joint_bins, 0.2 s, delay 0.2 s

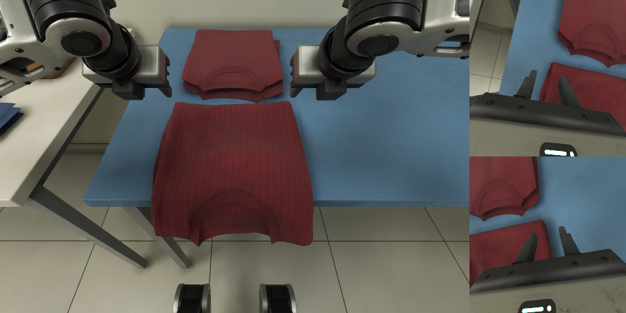R joints 104 45 -99 122 64 -78 -99, 477 -145 905, 57 1 -82, 0 -100 -1, 44. L joints 74 46 -65 123 55 -94 -113, 477 161 904, 57 -2 -82, -1 -100 1, 44. Torso joints 289. Base. Head 0 52. Camera 115 0 1155, 62 0 -79, 0 -100 0

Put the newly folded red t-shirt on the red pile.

116 128 126 117 121 150 121 88 118 127 127 116 124 151 118 88 128 128 128 128 128 128
